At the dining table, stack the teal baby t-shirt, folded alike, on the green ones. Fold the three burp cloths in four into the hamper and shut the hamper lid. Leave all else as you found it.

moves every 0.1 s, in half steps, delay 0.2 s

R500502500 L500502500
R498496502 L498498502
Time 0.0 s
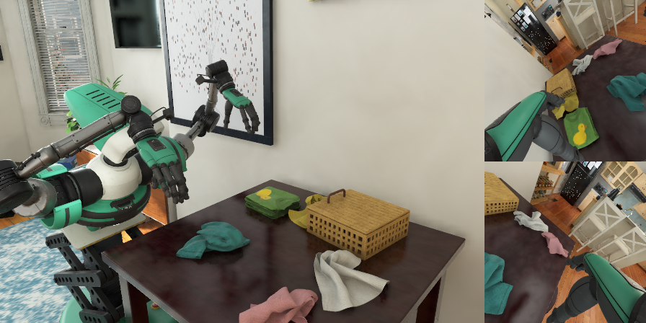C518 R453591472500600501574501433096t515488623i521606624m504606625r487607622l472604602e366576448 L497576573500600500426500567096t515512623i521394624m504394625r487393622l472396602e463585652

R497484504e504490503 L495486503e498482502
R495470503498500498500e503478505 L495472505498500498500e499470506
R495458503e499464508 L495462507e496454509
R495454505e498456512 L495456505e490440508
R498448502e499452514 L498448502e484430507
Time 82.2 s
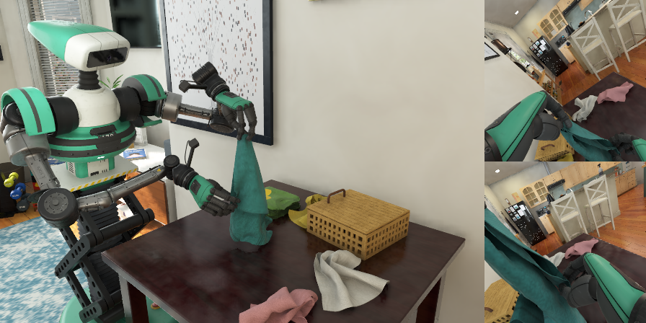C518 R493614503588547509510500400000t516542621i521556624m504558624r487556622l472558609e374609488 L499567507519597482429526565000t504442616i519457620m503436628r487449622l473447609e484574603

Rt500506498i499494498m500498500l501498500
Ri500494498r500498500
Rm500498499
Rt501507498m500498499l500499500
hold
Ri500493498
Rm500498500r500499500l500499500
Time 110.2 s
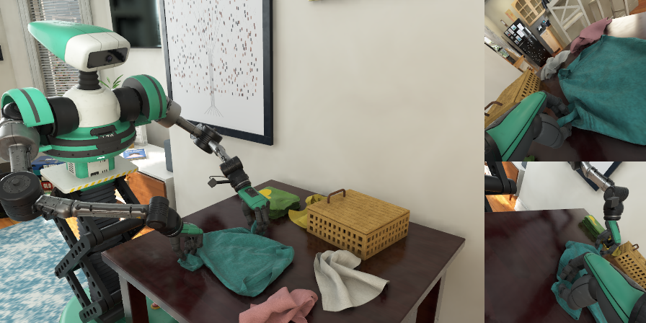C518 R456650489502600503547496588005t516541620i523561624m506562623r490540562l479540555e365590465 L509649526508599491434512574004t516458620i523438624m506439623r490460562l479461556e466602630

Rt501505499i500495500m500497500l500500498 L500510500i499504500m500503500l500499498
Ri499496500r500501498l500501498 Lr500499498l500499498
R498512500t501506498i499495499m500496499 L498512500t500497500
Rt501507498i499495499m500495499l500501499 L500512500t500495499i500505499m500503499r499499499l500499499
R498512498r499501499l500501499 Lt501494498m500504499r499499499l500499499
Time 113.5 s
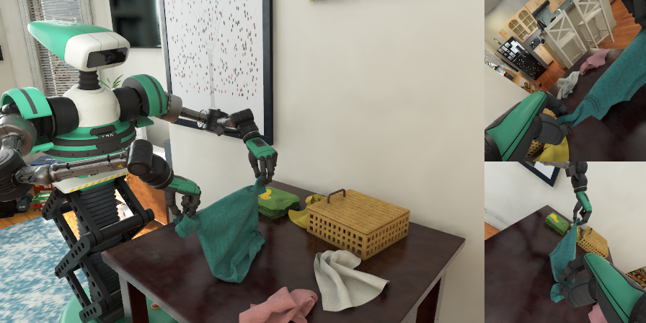C518 R460608471496599510576497565000t515542622i523557624m506557624r490543556l478542551e364572458 L515608531508599488448514584000t516457622i523442625m506442624r490457556l478458551e474585635

R522444478504512503500 L522446482500504500500
R522444478502514502500 L524446480500504500500
R522444480502514502500e525458509 L524446480498504498500
R520444481504512501500e525456509 L522444480498504498500
R518442481504512501500 L522442482498504498500
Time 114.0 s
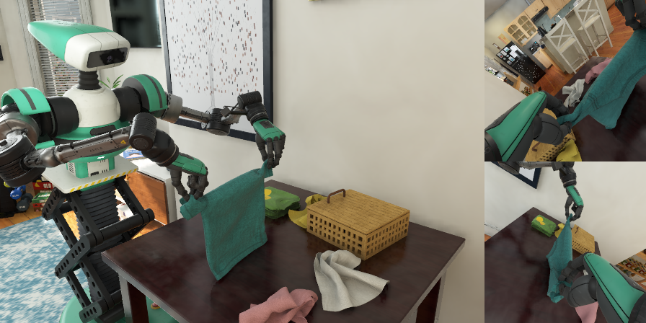C518 R466592465495599513583497555000t515542622i523557624m506558624r490543556l478542551e371564459 L521592526507599487451515586000t516457622i523442625m506442624r490457556l478458551e479583625

R515442484502512502500 L519442485498504500500
R515440486500510500500 L516442489496502499500
R512440490500508500500 L512442488496500497500
R510438492500508500500 L510440490
R508438491500508500500 L510440492498500498500
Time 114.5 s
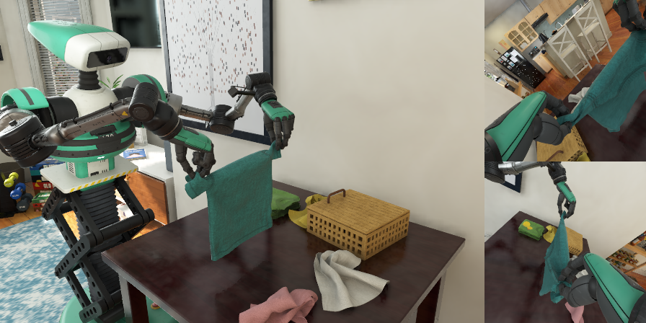C518 R471576460495599516589497546000t515542622i523557624m506558624r490543556l478542551e378554462 L527576521507599485454517587000t516457622i523442625m506442624r490457556l478458551e483578615

R508444491500506500500 L510444492
R507450495498506500500 L507450493498500498500
R505460497498506500500 L505460495
R502470498 L504470499498500500500
R500484498 L502484498498500500500
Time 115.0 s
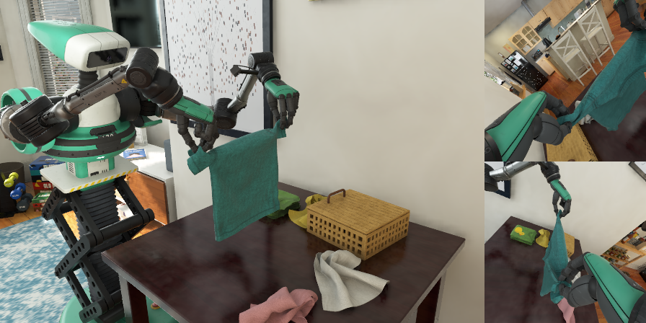C518 R474559458496599517592497540000t515542622i523557624m507558624r490543556l478542551e384543468 L530560518509598483455519587000t516457622i523442625m506442624r490457556l478458551e485571606

hold
hold
hold
hold
hold
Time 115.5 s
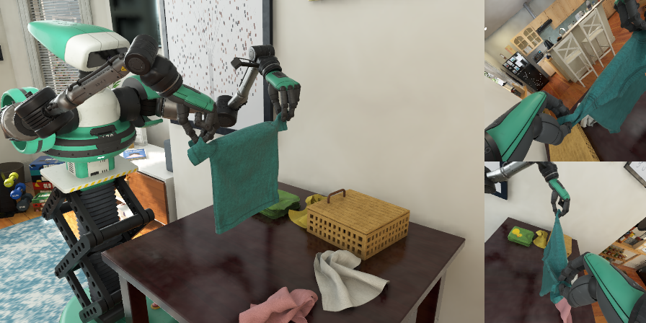C518 R475555458496599516592497539000t515542622i523557624m507558624r490543556l478542551e386540471 L530556518509598482455520587000t516457622i523442625m506442624r490457556l478458551e486568604

R498502502 L498502502
R498504502
L500502502
R498502502 L500502502
hold
hold
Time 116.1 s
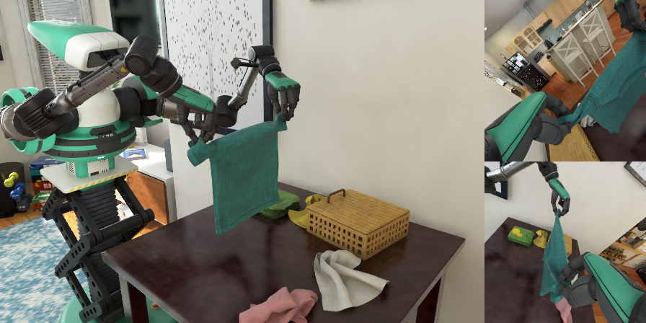C518 R475555458496599516592497539000t515542622i523557624m507558624r490543556l478542551e385540470 L530556518509598482455520587000t516457622i523442625m506442624r490457556l478458551e486569604

hold
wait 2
R505504495500506498500 L505504495
R510508488501512496500 L512508488
R516514480503516492500 L517514483
R520520477504520491500 L520518479
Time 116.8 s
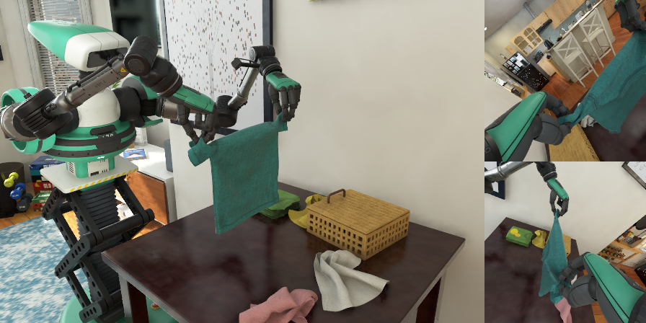C518 R475556457498599517593496536000t515542622i523557624m507558624r490543556l478542551e385541470 L531556517509598482455520587000t516457622i523442625m506442624r490457556l478458551e486568604

R522528478502524490500 L522526478
R522532478502528488500e474522475 L522532480
R520538479502528488500e468524474 L520538481
R515540482502528488500 L517540483
R511546486502526490500 L512542488498500500500
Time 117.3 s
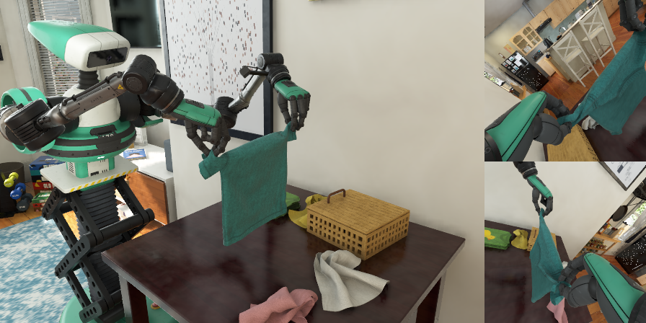C518 R482562451510598518598487515000t515542622i523557624m507558624r490543556l478542551e381546466 L537562511509598482455520587000t516457622i523442625m506442624r490457556l478458551e485569599

R508548489502524490500 L510546492
R507554495499512496500 L507554493
R505560497496502501500 L505562495
R505566497495498503500 L505566497
R502568498495496503500 L502566500e495524519
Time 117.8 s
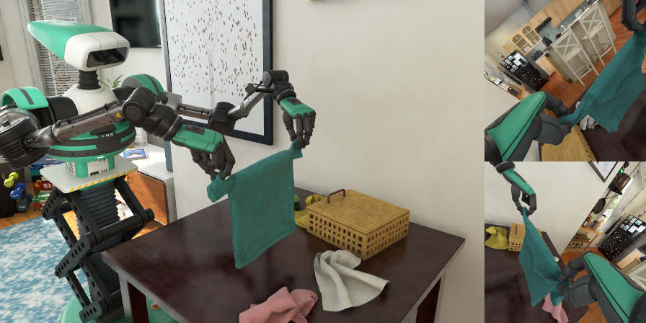C518 R485573448520597516598480497000t515542622i523557624m507558624r490543556l478542551e373555460 L540573508509598482455520587000t516457622i523442625m506442624r490457556l478458551e484574599

R497562506495488505500 L495562507
R488554512495480505500 L485556514
R478550522495478505500e489514496 L476550522
R468550529495478505500e477514490 L468550531
R461548536497478508500 L461548536
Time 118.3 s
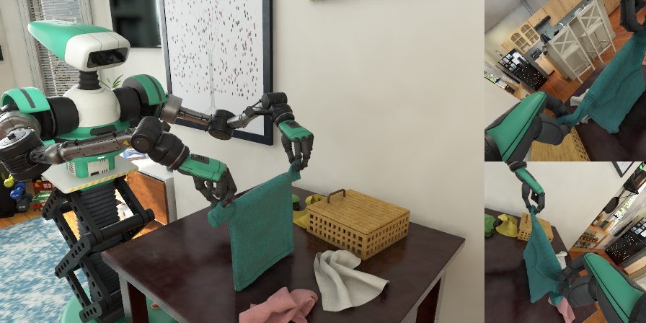C518 R484590449515598514599484507000t515542622i523557624m507558624r490543556l478542551e374562461 L539590509509598482455520587000t516457622i523442625m506442624r490457556l478458551e482581604

R458546539497478508500 L456546539500500500500
R461544538495478505500 L459544537
R461546536495478505500 L461546536
R463546534497478504500 L463544534
R465544534497476504500 L463544534
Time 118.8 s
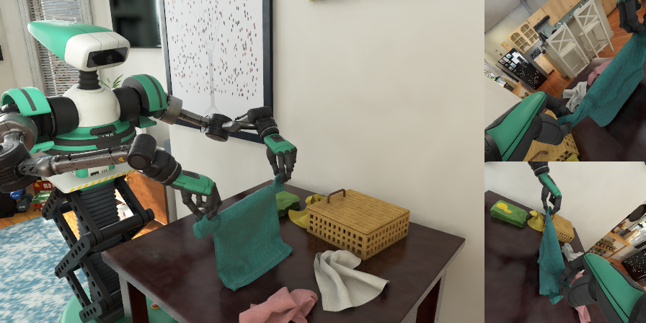C518 R473604459507599511595491529000t515542622i523557624m507558624r490543556l478542551e366568458 L528604519510598482455521587000t516457622i523442625m506442624r490457556l478458551e478588620

R463542534497476504500 L463542534
R463542534497478504500 L463542536
R461542534498478502500e477510494 L461542536e484480554
R461540536496478501500 L461540536
R461538536496478501500 L461538536
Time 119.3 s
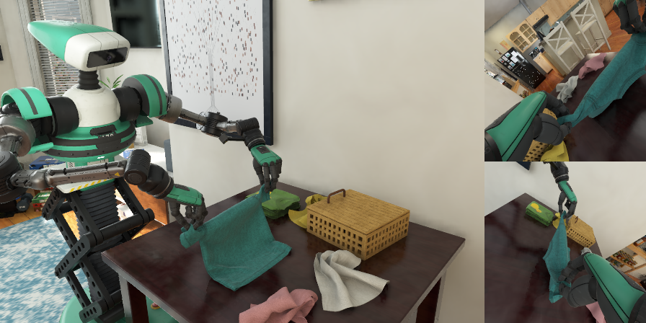C518 R463615469502600509587494549000t515542622i523557624m506557624r490543556l478542551e360574457 L518615529510598482455521587000t516457622i523442625m506442624r490457556l478458551e473588635

R461538538498478502500 L461536538
R461536538498478500500 L459536537
R459534537496478497500 L459534537
R461530536496480497500 L461530536
R464528532496484499500 L466526532
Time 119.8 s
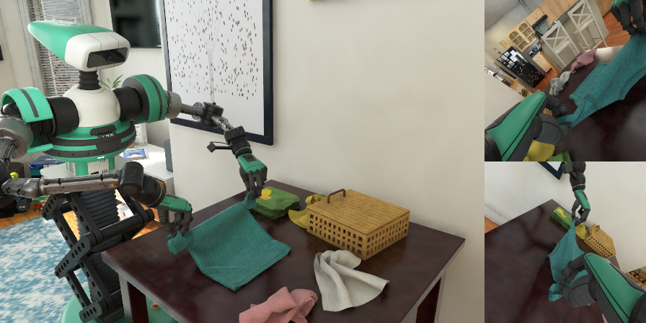C518 R452625479501600505575496567000t515542622i523557624m506557624r490543556l478542551e353578456 L507625539510598482455521587000t516457622i523442625m506442624r490457556l478458551e468580649

R473522526498486500500 L471522525
R480516519498490498500e486496498 L478516518
R488508510 L488510510
R495504503500498500500
hold
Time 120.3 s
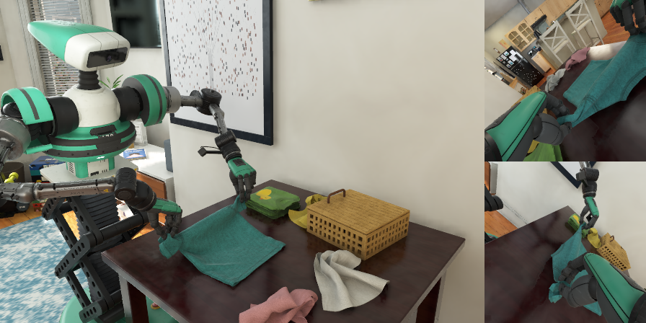C518 R444630486503600503565496576000t516542622i523557624m506557624r490543556l478542551e347580456 L499630546510598482455521587000t516457622i523442625m506442624r490457556l478458551e466568656

hold
hold
hold
R500500498
R502500498
hold
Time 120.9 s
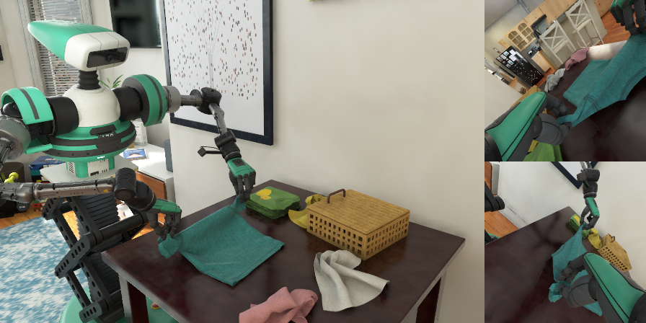C518 R444630486502600503565496576000t516542622i523557624m506557624r490543556l478542551e347580456 L499630546510598482455521587000t516457622i523442625m506442624r490457556l478458551e466567656

hold
hold
R500506500 L500506500500496500500
R500510498500498500500 L502510498500494500500
R500516498500496500500 L502516498500492500500
R500520498500496500500 L502518498498490500500
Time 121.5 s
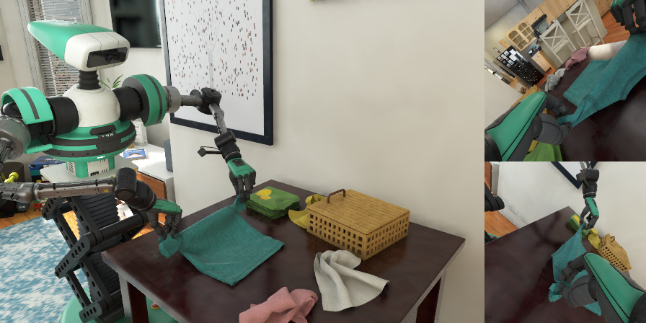C518 R444630486502600503565496576000t516542622i523557624m506557624r490543556l478542551e347580456 L499631546510598482454521586000t516457622i523442625m506442624r490457556l478458551e466567656

R500522498500494500500 L502522498500490500500
R502524498500494500500 L504522499500488500500
R502524498500494500500 L502524500500488500500
R500524498500496500500 L500524500500490500500
R498524500500498500500 L500526500
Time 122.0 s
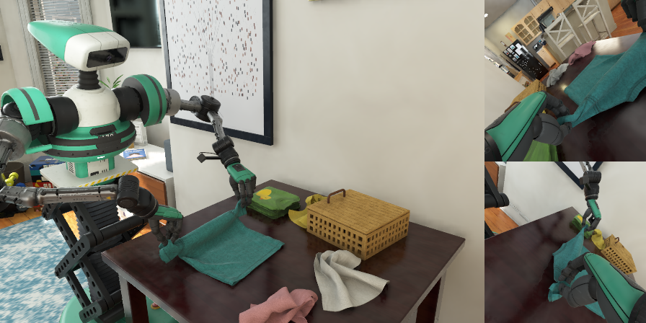C518 R445635485502600503561496579000t516542622i523557624m506557624r490543556l478542551e349582457 L499635546511598482447521582000t516457622i523442625m506442624r490457556l478458551e464576655

R498526502 L498526500
R498526502 L498526502
R498524502 L497524504
R495522503 L495522505
R493520505 L493518505
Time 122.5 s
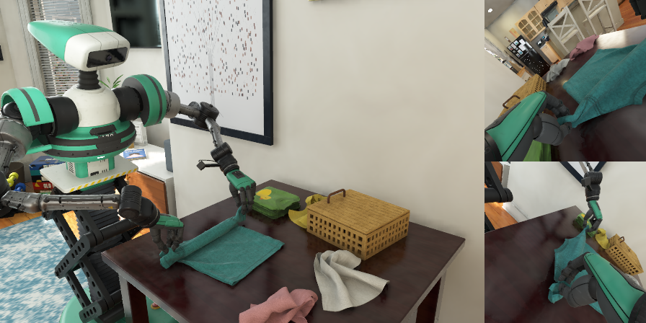C518 R445641485502600503559496580000t516542622i523557624m506557624r490543556l478542551e349585458 L500641545512598483443521579000t516457622i523442625m506442624r490457556l478458551e462583655

R490516508 L491516506
R490514510 L490514510
R490510508 L490510510
R491508506 L491508506
R495506505 L495506503
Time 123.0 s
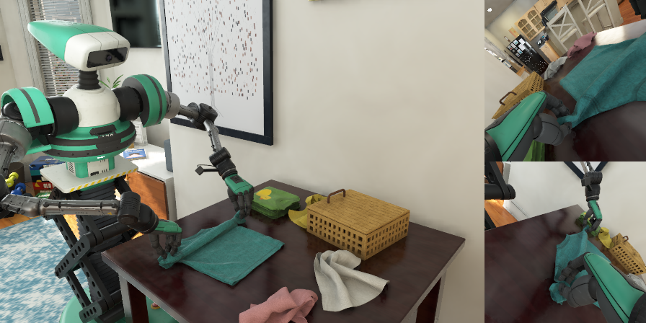C518 R443646487502600503560496580000t516542622i523557624m506557624r490543556l478542551e348587459 L498646548512598483443521579000t516457622i523442625m506442624r490457556l478458551e460584656

hold
hold
hold
hold
R498504498t501509497 L497500504
R497508493t500501499i500501500m500501499r500500502l500499501 L493500505t500498499i500501499m500501499r500501502l500501501
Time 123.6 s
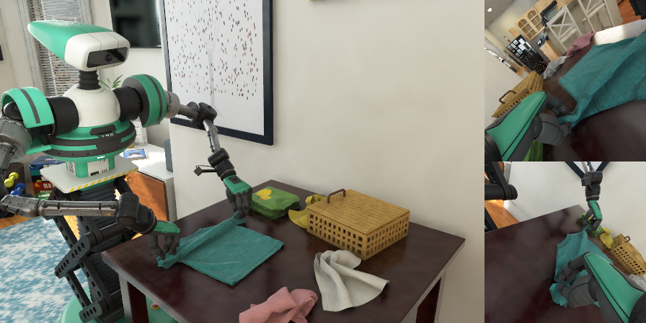C518 R441647488502600503560496580000t516542622i523557624m506557624r490543556l478542551e347587459 L496647548512598483443521579000t516457622i523442625m506442624r490457556l478458551e460583656

R495508493t500485502i501513501m500513501r500499503l501498505 L491502504t499512502i500492501m500491501r500501504l501501503
R495506495t499473502i500521501m500521501r500498508l500499505 L491502506t499522502i500485500m500484501r500503507l501502507e505482505
R495506495t499475502i500519501m500519501r500499505l501499507e497492495 L493500507t499522502i500485500m500485501r500502507l500501504e505478505
R497504495i500510500 L493500505i500491500r500501505e503482505
R497502493m500503500r500500502l501499503 L493500505t500505500l500500502e503484505
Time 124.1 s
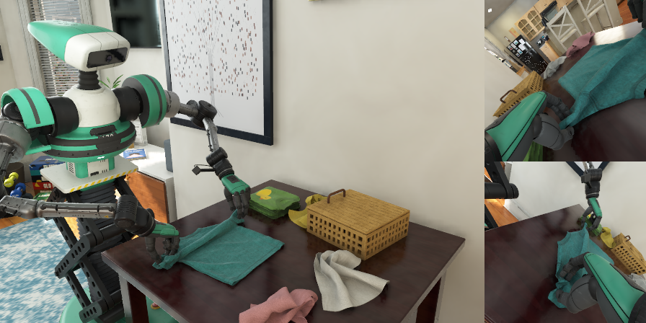C518 R441648487502600503559496580025t515529624i524569625m506569625r490541560l478540555e346587459 L495647550512598483443521579018t516468624i523434625m506434625r490459560l479460555e460581658

R495504495r500500502 L492502509r500500502l501501503
R495502495r500500502 L493502507
R497500495 L495500505
R497502495r500499501 L495502507
R497502495 L494502509
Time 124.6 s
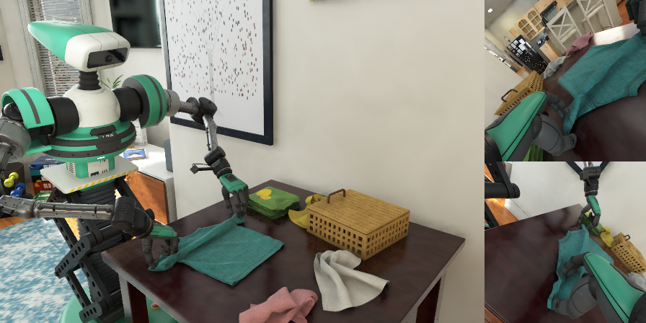C518 R439648485502600503559496580050t515514624i524579625m507579625r490541565l479539560e345586458 L493646552512598483443521579040t515481624i523425625m506425625r490460566l479461559e460578659

R497502495 L494502509
R497502495 L495502507
R497504495 L495502507
R496502497 L497502508
hold
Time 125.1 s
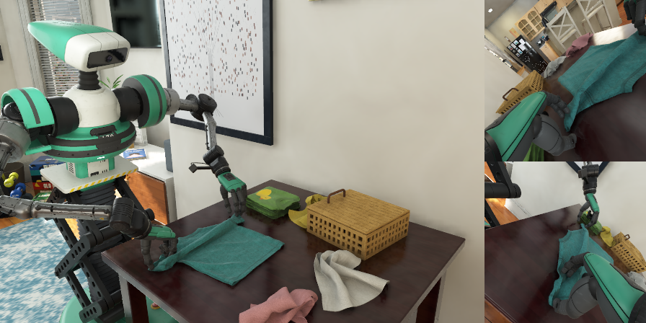C518 R439648484502600503559496580050t515514624i524579625m507579625r490540566l479539560e344586458 L491646554512598483443521579040t515481624i523425625m506425625r490460566l479461559e460574660

R500502500
hold
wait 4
L501504496
hold
L500502498
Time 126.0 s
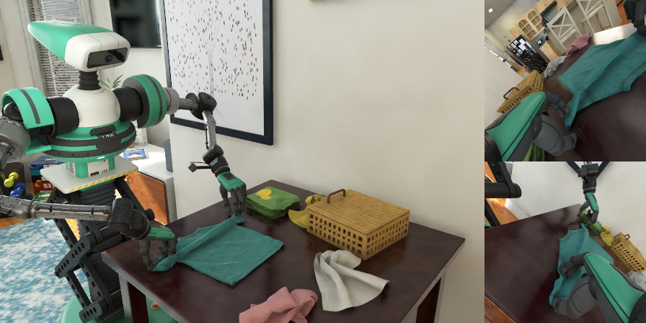C518 R438649484502600503559496580050t515514624i524579625m507579625r490540566l479539560e344586458 L491646555512598483443521579040t515481624i523425625m506425625r490460566l479461559e460573661

hold
hold
R498490500 L498492500502500500500
R498476500 L498478500504502503500
R498462500 L496466497504504503500
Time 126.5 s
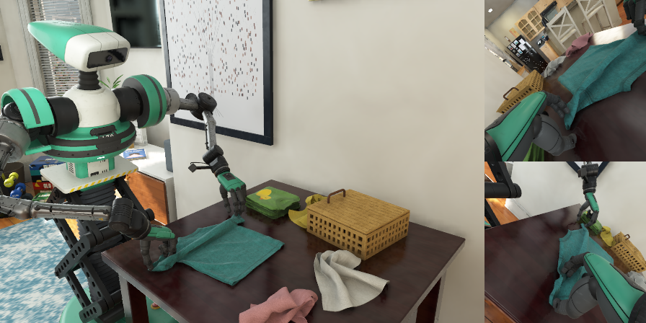C518 R438649484502600503559496580050t515514624i524579625m507579625r490540566l479539560e344586458 L491646555512598483443521579040t515481624i523425625m506425625r490460566l479461559e460573661

R498460500 L495462495506504503500
R498474500 L496476497e491504506
L498494498502502500500e482528509
L500502498e474546510
Le468556508
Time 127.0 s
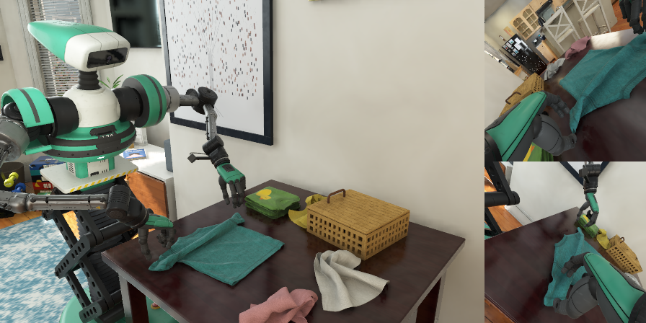C518 R438640484502600503560496580050t515514624i524579625m507579625r490540566l479539560e343583457 L490638554510599486444517581040t515481624i523425625m506425625r490460566l479461559e461568661

Le464560506
Le461562503
Le458564498
Le454564494
R500498500t500497500i500504500m500503500 L500498498t500504500i500497500m500497500e463554489
